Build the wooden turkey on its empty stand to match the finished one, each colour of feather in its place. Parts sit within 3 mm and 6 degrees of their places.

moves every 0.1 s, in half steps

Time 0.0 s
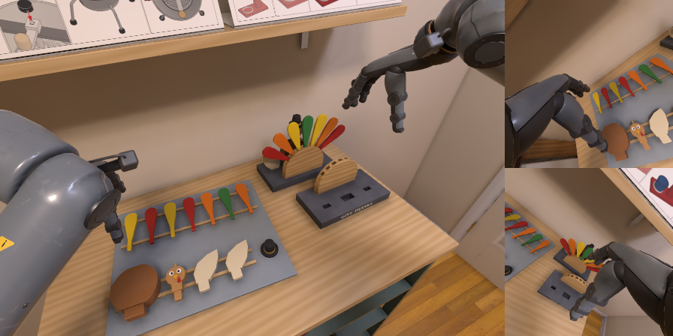C540 R556561359500600499456501590096t517487622i529606624m506607625r482607621e635562302 L435581319500600500544500410096t517513622i529394623m506393625r482393621e416581225

hold
R500494500 L500494500
R500482500e500482500 L500482500e500482500
R500466500e500466500 L500466500e500466500
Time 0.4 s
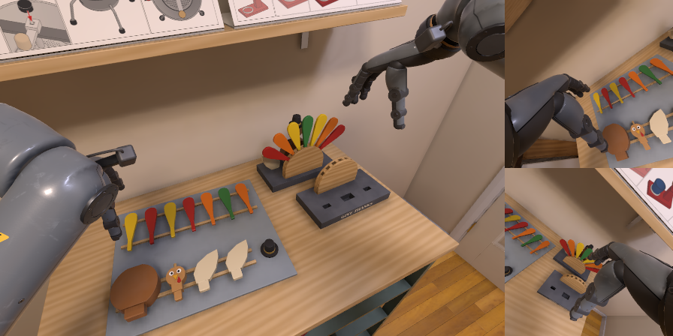C540 R556558359500600499456501590096t517487622i529606624m506607625r482607621e635561302 L435578319500600499543500410096t517513622i529394623m506393625r482393621e416579225

R501452498e498456501 L501452498e499456502
R501456498e497462503 L501456498e501462502
R500458500e499462502 L500458500e500460500
R499456502e500458500 L500456500e500456500
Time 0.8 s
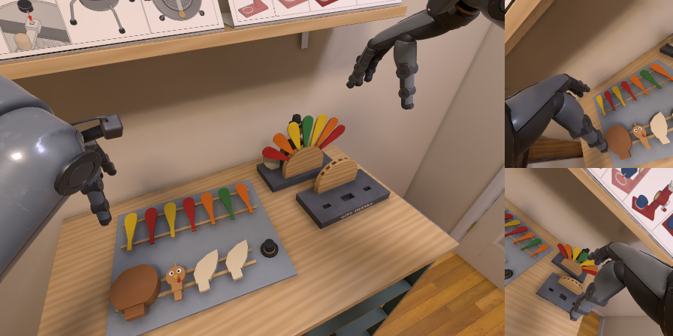C540 R556548359500600499456501590096t517487622i529606624m506607625r482607621e634552303 L435568319500600500543500410096t517513622i529394623m506393625r482393621e416570225

R500458500e500460500 L500458500e500458500
R501466498e502462499 L500464500e501462498
R501478498e506466493 L500478500e500470494
R500490500
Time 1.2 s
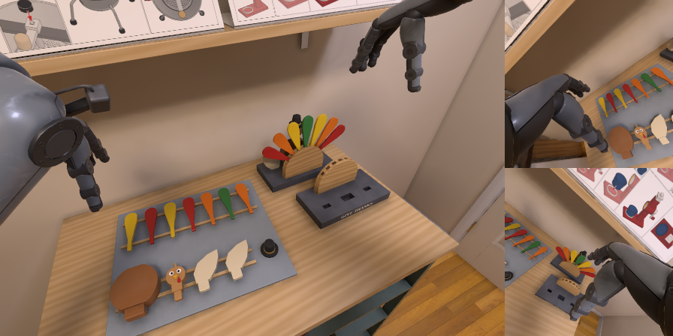C540 R556542359500600499456501590096t517487622i529606624m506607625r482607621e635543302 L435562319500600500544500410096t517513622i529394623m506393625r482393621e416562225

hold
L500500500
hold
hold
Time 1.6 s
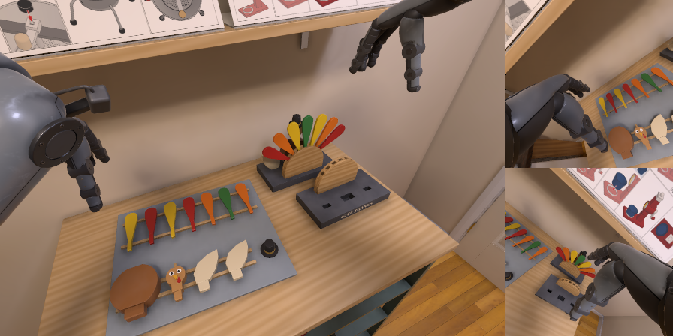C540 R556542359500600499456501590096t517487622i529606624m506607625r482607621e635543302 L435562319500600500544500410096t517513622i529394623m506393625r482393621e416561225

B501500497
B505500485
B509500468
R503502505 L502502507 B512500457
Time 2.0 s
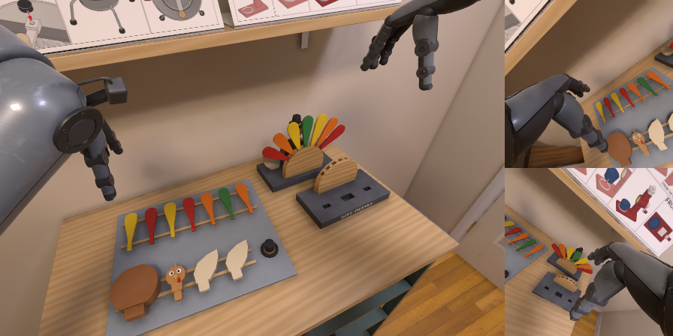C540 R563541360500600500461500592096t517487622i529606624m506607625r482607621e638543300 L440562327500600500538500408096t517513622i529394623m506393625r482393621e416561232

B511500461
B506500478
hold
R494494489 L492496487
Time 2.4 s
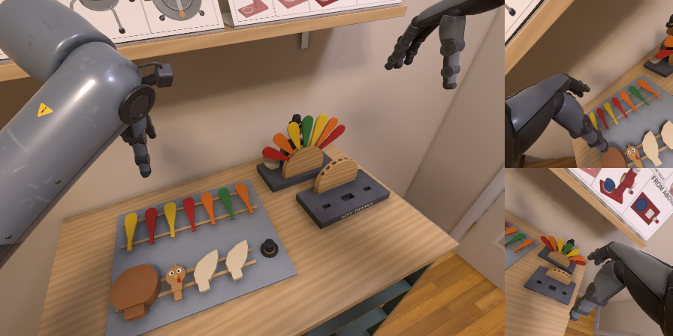C540 R573542362500600499467501594096t517487622i529606623m506607625r482607621e644543295 L448562336499600499532500405096t517513622i529394623m506393625r482393621e417561245

R491494490
hold
hold
hold
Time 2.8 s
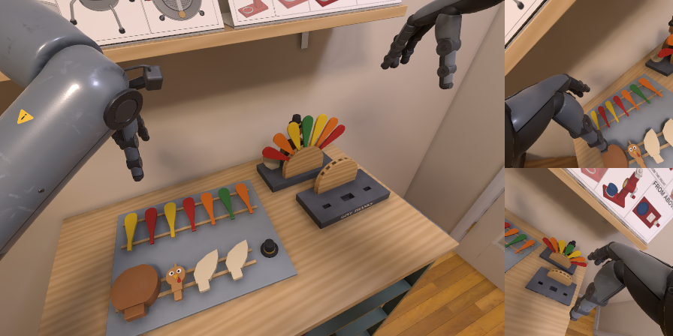C540 R571542362500600499466501594096t517487622i529606623m506607625r482607621e643543295 L446562335500600500533500406096t517513622i529394623m506393625r482393621e417561243

hold
hold
hold
hold
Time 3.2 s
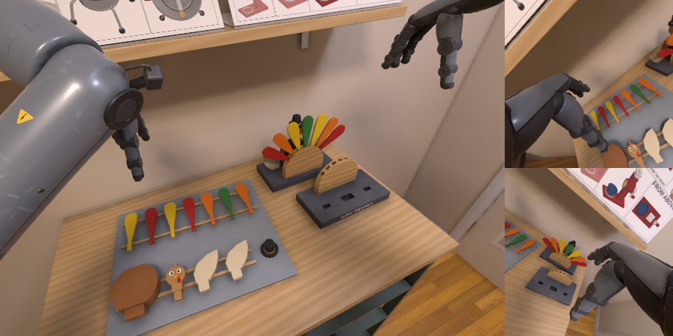C540 R571542361500600500466500594096t517487622i529606623m506607625r482607621e643543295 L446562335500600500533500406096t517513622i529394623m506393625r482393621e417561243

E501511
E504533
E506555
E507561
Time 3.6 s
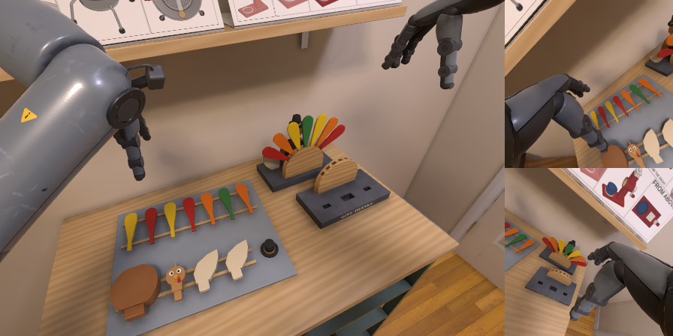C540 R572542361500600499467501594096t517487622i529606623m506607625r482607621e643543295 L447562335499600500533500406096t517513622i529394623m506393625r482393621e417561244

E505545
hold
hold
hold
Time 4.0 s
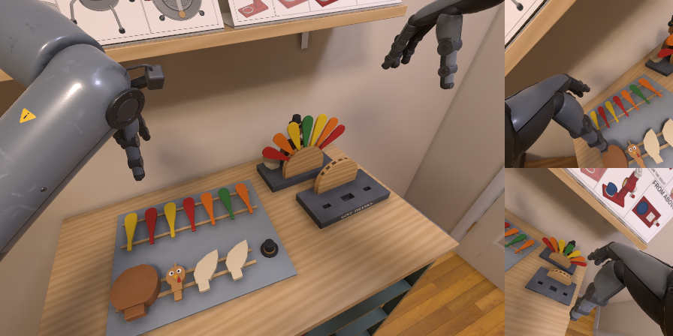C540 R572542361500600499467501594096t517487622i529606623m506607625r482607621e643543295 L446562335500600500533500406096t517513622i529394623m506393625r482393621e417561244

hold
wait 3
Rr500499500
Rr502482501
Rr504452490
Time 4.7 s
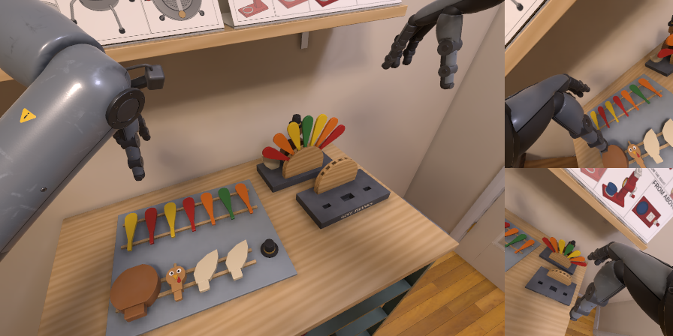C540 R572542361500600499467501594096t517487622i529606624m506607625r483596622e643543295 L446562335500600500533500406096t517513622i529394623m506393625r482393621e417561244

Rr505438462
Rr503455450
Rr501481461
Rr500497479
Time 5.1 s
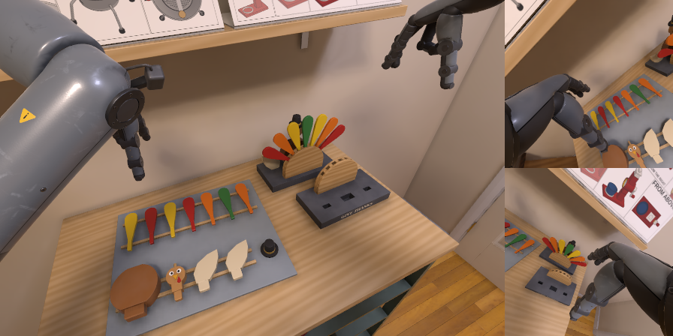C540 R572542361500600499467501594096t517487622i529606623m506607625r487541573e643543295 L446562335500600500533500406096t517513622i529394623m506393625r482393621e417561244

Rr500500492
Rr500500495
Lm500505500r500501500
Lm500529496r502518501
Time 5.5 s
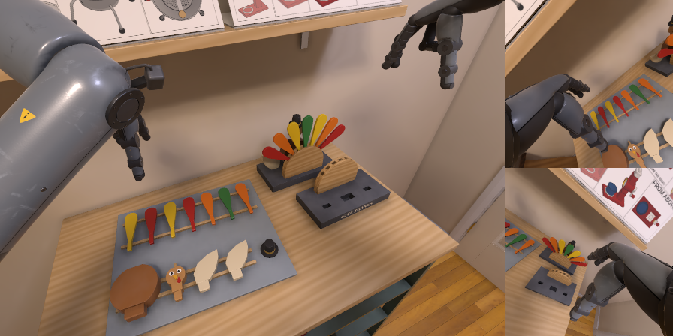C540 R572542361500600499467501594096t517487622i529606624m506607625r487541567e643543295 L446562335500600500533500406096t517513622i529394623m506396625r482394621e417561244

Lm500553478r504547491
Li500501500m500553461r505563462
Lm500533456r503546446
Lr501520457
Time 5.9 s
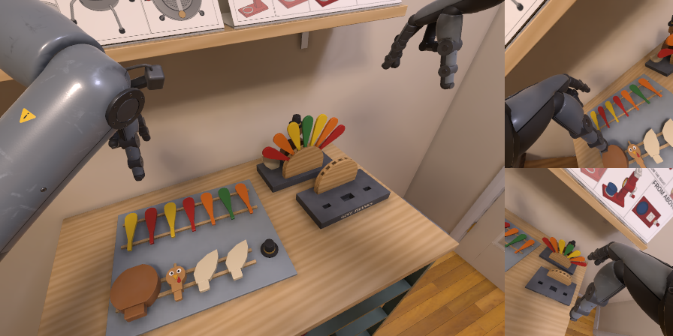C540 R572542361500600499467501594096t517487622i529606623m506607625r487541567e643543295 L446562335500600500533500406071t517513622i529395624m506455582r487460578e417561244

Lm500503487
Lm500501496r500500494
Rt500502501i500498501m500498500 Lt500498501i499506502r500500498
Rt500507502i499493501m500492500 L497510493500506500500t500493502i499513502
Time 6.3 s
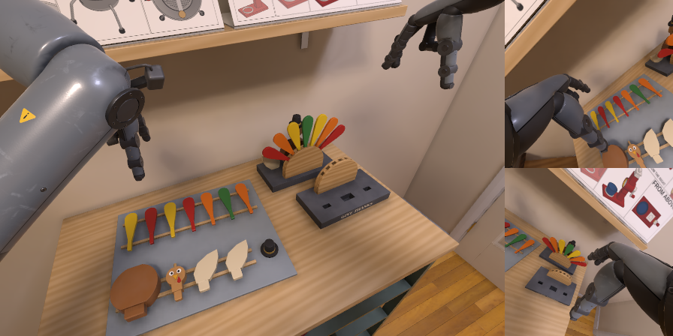C540 R572542361500600499467501594096t517488622i529605624m506606625r487541567e643543295 L446562335499600500532500405068t517512622i529398625m506456575r487460567e417561244

Rt500511502i499489501m500488500 L493520484500514500500t500489502i499516501
Rt500510501i499488500m500488500 L487534475500524500500t500490501
Rt500512500i499489500m500488500 L482544466500532500500t500488500i499509499
Rt500510500i499490500m500488500 L479548463500534500500t500490500i500504500
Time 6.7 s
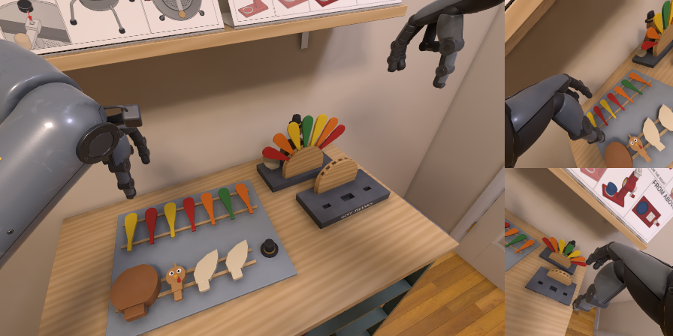C540 R572542361500600499467501594072t517502624i527590625m506591625r487541567e643543295 L443570329499600500513500401046t517498624i527414625m506456575r487460567e414566234

Rt500509500i499495500m500495500 L481548463500534500500t500489500i500505500
Rt500505500i500496500m500496500 L483550464500534500500t500494500i499509500m500500499r500500499
Rt500501500i500499500 L481550463500534500500t500501500i500502500m500501500r500500499
Rt500510500i500494500m500493499r500500498 L481550463500536500500t500498500m500500501r500499500
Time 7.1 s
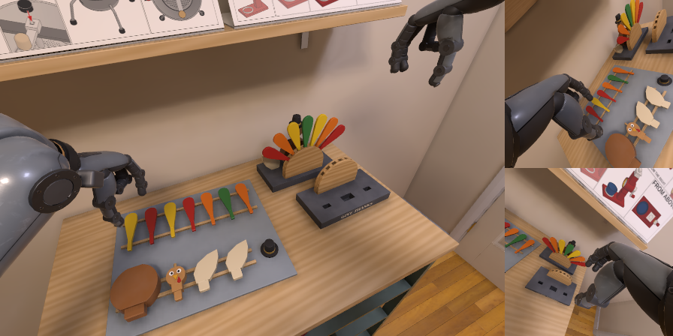C540 R572542361500600499467501594061t517508624i527585625m506585625r487541567e643543295 L439581321499600500487500401037t517492624i527420625m506457575r487460566e412570220

Rt500499500i500499500m500499500r500499500 L481550463500536500500t500489499i499510499m500500499r500500499
Rt500509500i500495500m500495500r500500499 L481550463500534500500t500501500i500499500m500499500r500500501
Rt500497500i500502500m500502501r500500501 L481548465500534500500t500501500i500499500
Rm500502500 L482548466500534500500t500504500i501493500m500500501
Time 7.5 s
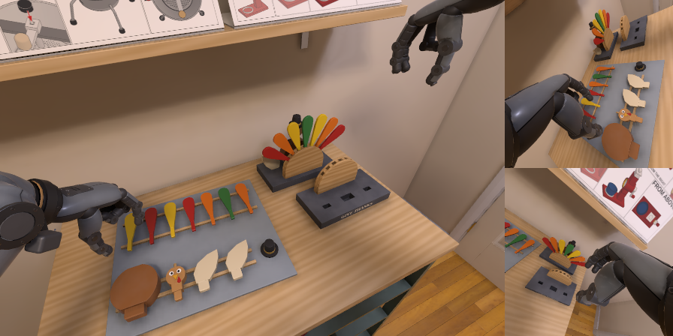C540 R572542361500600499467501594053t517513624i527582625m506582625r487540566e643543295 L435592313499600501461501408035t517490624i527420625m506456575r487460567e413575209

L483550464500534500500i500497500
L481552463500534502500
L481552465500534502500
L482554466500536500500
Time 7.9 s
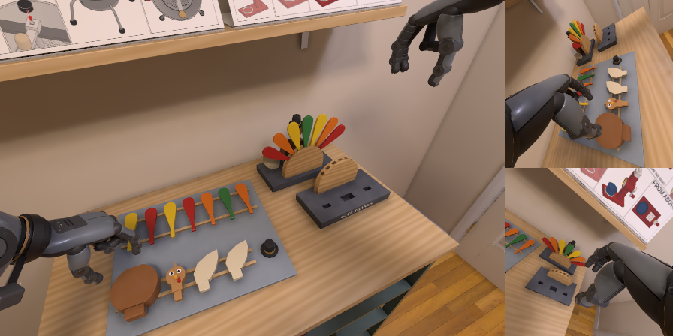C540 R572542361500600499467501594058t517510624i527584625m506584624r487540566e643543295 L431603305499600502438501421036t517490624i527418625m506456575r487460567e415579202

L486556469498536500500
L487564475498534502500
L490570480500534502500
L495568487500530500500
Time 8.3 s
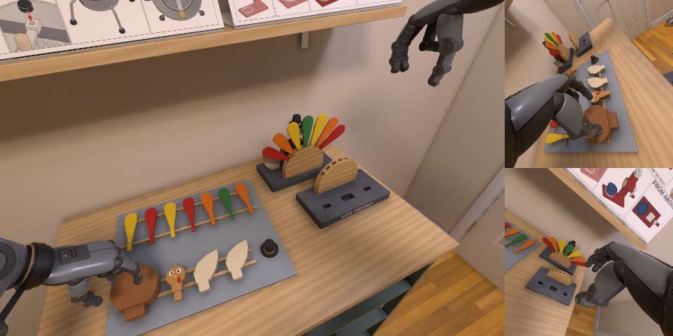C540 R572542361500600499467501594058t517510624i527584625m506584624r487540566e643543295 L429617300500600502420501440036t517490624i527418625m506456575r487460567e417583201

L497560495500524500500
L498548500500516502500
L500534500500512502500
L500520498
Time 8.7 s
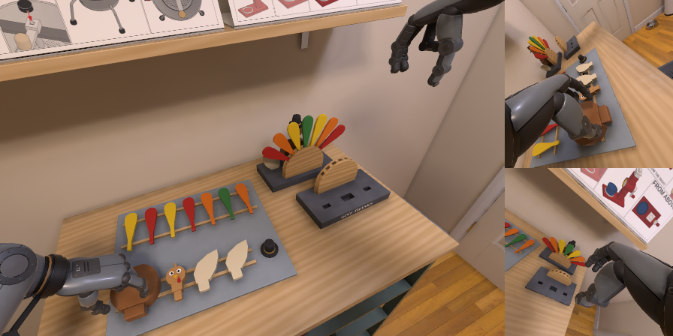C540 R572542361500600499467501594058t517510624i527584625m506584624r487540566e643543295 L429627300499600502413500450036t517490624i527418625m506456575r487460567e418587203

L500510498500504500500
hold
hold
L514500493500498500500
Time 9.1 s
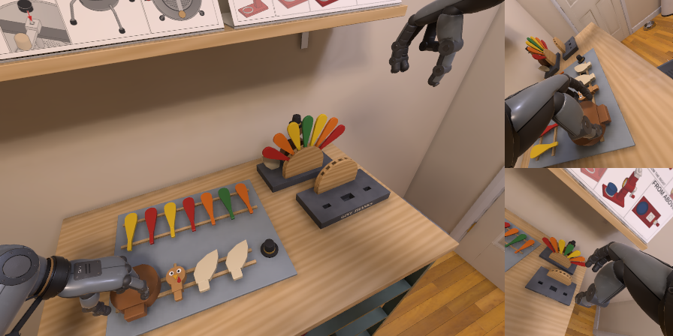C540 R572542361500600499467501594058t517510624i527584625m506584624r487540566e643543295 L429628300499600502413500451036t517490624i527418625m506456575r487460567e419587203

L526502485
L519502488
L507498495
hold
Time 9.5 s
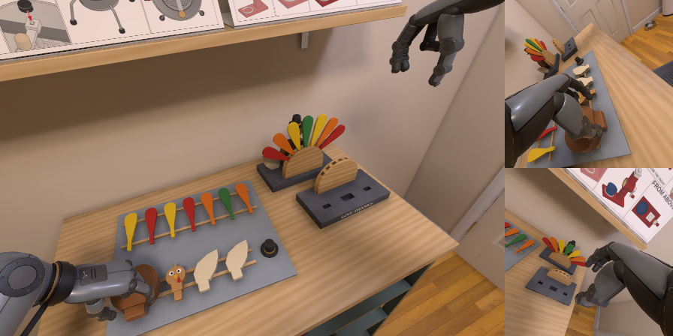C540 R572542361500600499467500594058t517510624i527584625m506584624r487540566e643543295 L432628298499600502413500450036t517490624i527418625m506456575r487460567e419587200

hold
L500502500t500498500i500502500
L500506500t500494500i500505500m500500499r500500499
L498508500t500498500i500502500
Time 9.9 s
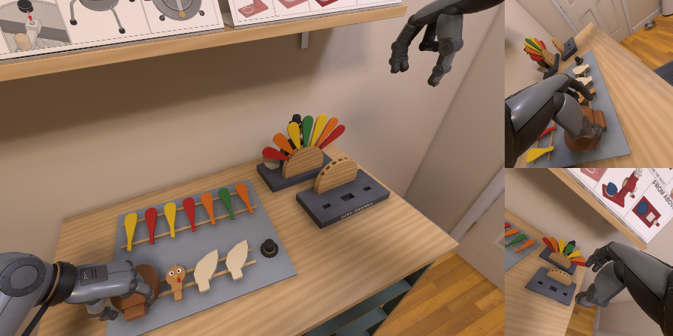C540 R572542361500600499467501594058t517510624i527584625m506584624r487540566e643543295 L432629298499600502413500450031t517487624i526421625m506456575r487460567e419587200

L496510501t500494500i500506500
L496510501500502500500t500501500i500499500
L498510502
L498510502m500500501
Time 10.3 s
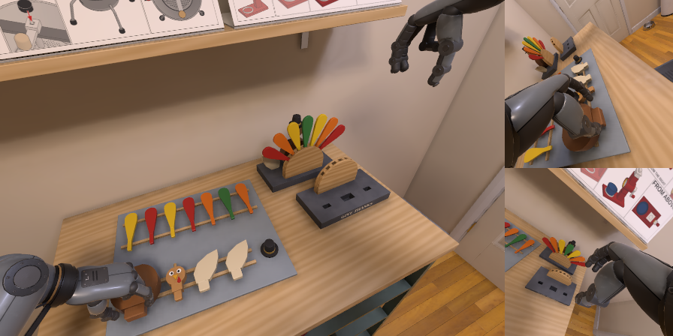C540 R572542361500600499467501594058t517510624i527584625m506584624r487540566e643543295 L431631298500600502413500451031t517486624i526421625m506456574r487460566e419588201

L498510502r500500501
L498510502500502500500
L496510501
L496510501
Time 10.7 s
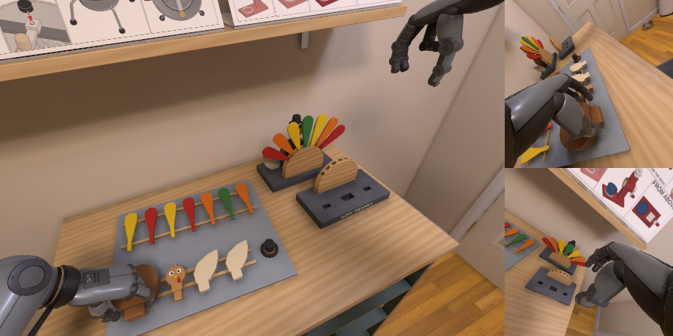C540 R572542361500600499467501594058t517510624i527584625m506584624r487540566e643543295 L431633298500600502412500452032t517487624i527421625m506456575r487460567e420589201

L500510502
L500510500
L500510498
L500510498
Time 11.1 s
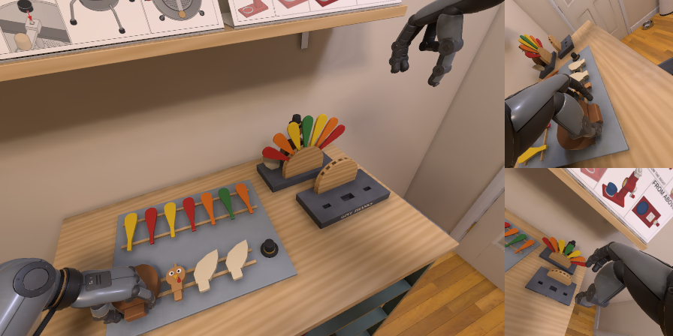C540 R572542361500600499467501594058t517510624i527584625m506584624r487540566e643543295 L430635298500600502412500452032t517487624i527420625m506456575r487460567e420590202

L500510500
L500512500
L502512500
L500510500
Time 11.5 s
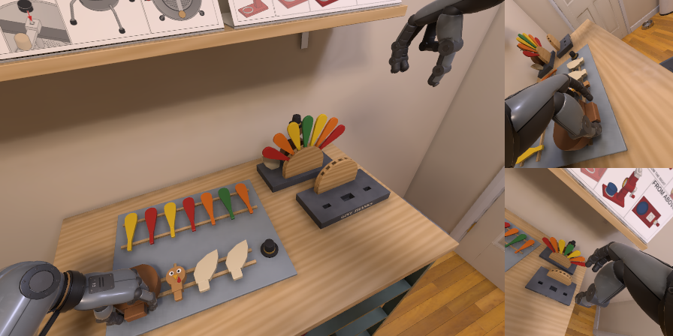C540 R572542361500600499467501594058t517510624i527584625m506584624r487540566e643543295 L431638298500600502412501452032t517487624i527420625m506456575r487460567e420591202

L500508500
L500508500
L500506500
hold
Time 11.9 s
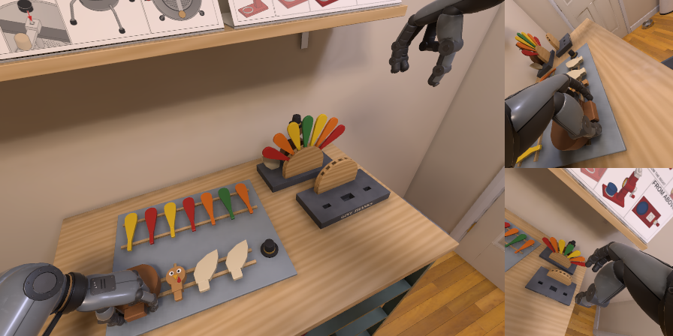C540 R572542361500600499467501594058t517510624i527584625m506584624r487540566e643543295 L431639299500600502412501452032t517487624i527420625m506456575r487460567e421591202

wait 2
Lt500495500i500505500
L502500500
Lt500495500i500505500
Lt500496500i500505500
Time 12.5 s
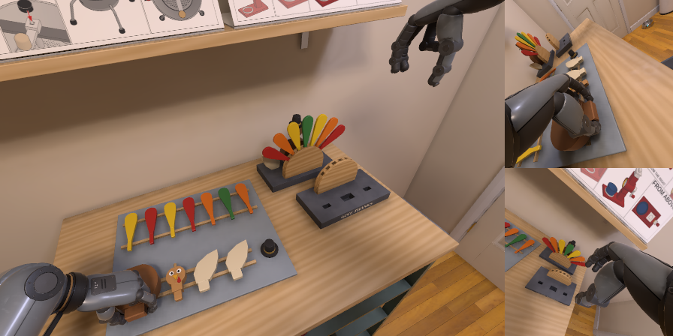C540 R572542361500600499467501594058t517510624i527584625m506584624r487540566e643543295 L431639299500600502412500452026t517483624i526425625m506456575r487460567e421591202

Lt500496500i500505500
Lt500496500i500505500
Lt500495499i500505499m500500499r500500499
Lt501482496i498518495m500500497r500500497
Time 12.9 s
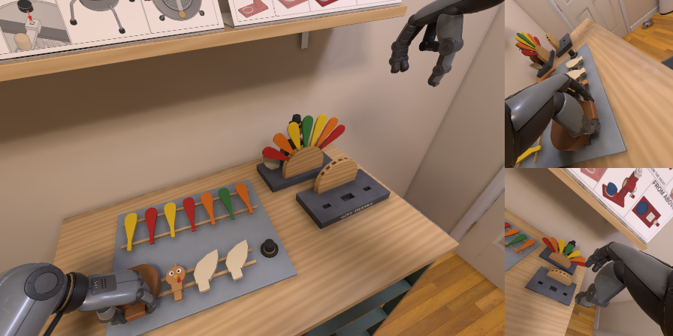C540 R572542361500600499467501594058t517510624i527584625m506584624r487540566e643543295 L431639299500600502412501452022t517481624i526429625m506456575r487460567e421591202

Lt503469491i498529489
Lt503466489i497532487m500500497r500500497
Lt505465488i497533486m500500497r500500497
Lm500500497r500500497
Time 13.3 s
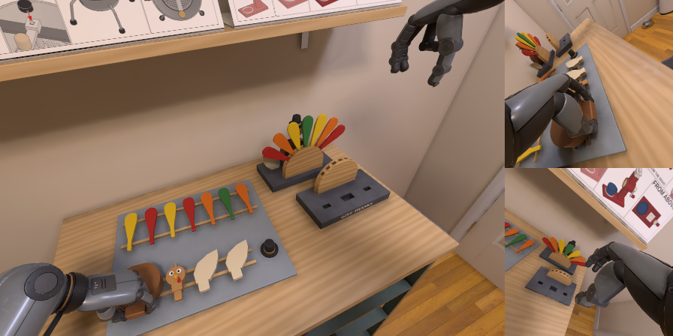C540 R572542361500600499467501594058t517510624i527584625m506584624r487540566e643543295 L431639299500600502412501452019t513478623i526430624m506456571r487460563e421591202

Lt508466488m500500497r500500497
Lm500500497r500500497
hold
Lt509466488m500500497r500499497
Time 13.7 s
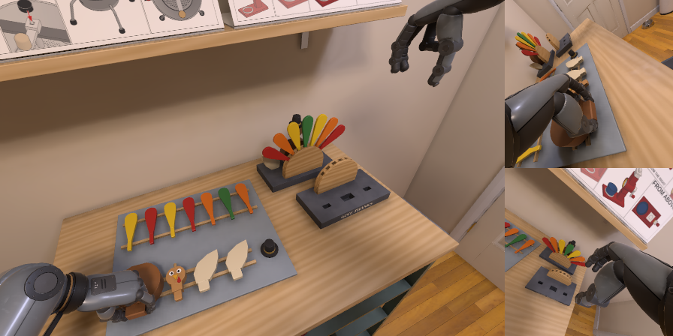C540 R572542361500600499467501594058t517510624i527584625m506584624r487540566e643543295 L431639299500600502412501452018t513478623i526430625m506456567r487460559e421591202

R498500500
R490504500498502502500 L498496500504500493500m500500497
R478508500497504504500 L496492499505500485500r500499499
R463512501495506503500 L495488497509500475500
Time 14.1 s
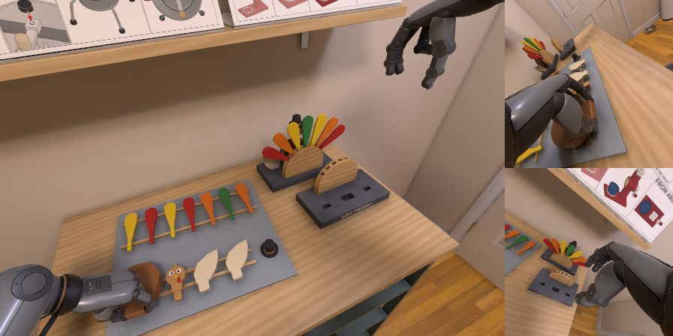C540 R568543361498600498469502595058t517510624i527584625m506584624r487540566e642544297 L431638299508600504413509452019t514478623i526430625m506456564r487458557e421592201

R451514502495506505500 L495486497511500467500
R445516501495508505500 L494484499512500464500
R447516501495508505500 L494484499512500464500
R449516502495508505500 L495486497511500466500
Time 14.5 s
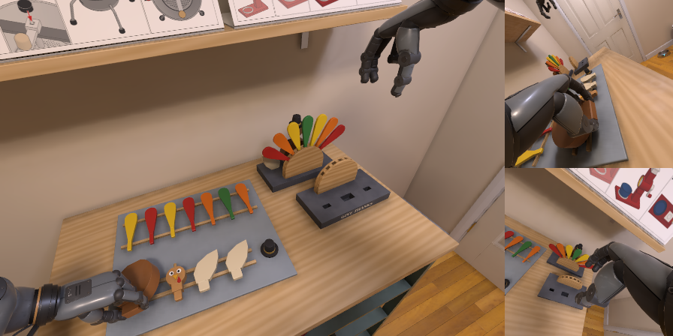C540 R556547361495600494474505596058t517510624i527584625m506584624r487540566e635546305 L430635298534593513419536454019t514478623i526430625m506456564r487458557e424596202

R449518500494508507500 L495488497513500466500t509466488i497534486m500499499r500499499
R449518500494508507500 L496490499513500464500
R449516502493508505500 L496488499513500466500
R449516502493508505500 L500476502516502471500
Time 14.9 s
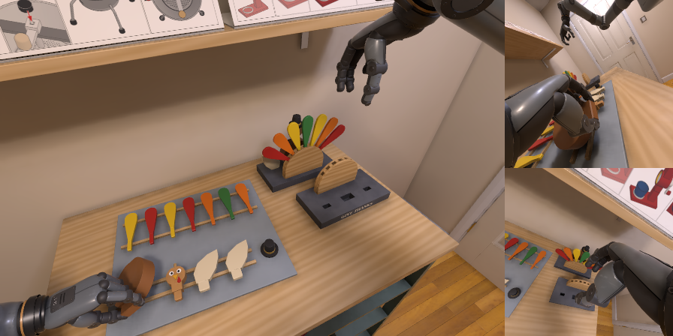C540 R545550361490599489480509598058t517510624i527584625m506584624r487540566e627548311 L430631298556580522431560459020t517478623i526430625m506455563r486457556e427601205

R447516501494508507500 L505460505523502478500
R449516500494508507500 L514440511527502495500
R451516500494508507500 L519426516528504514500e495492487
R451518500495508505500 L525428519528502524500e491486486
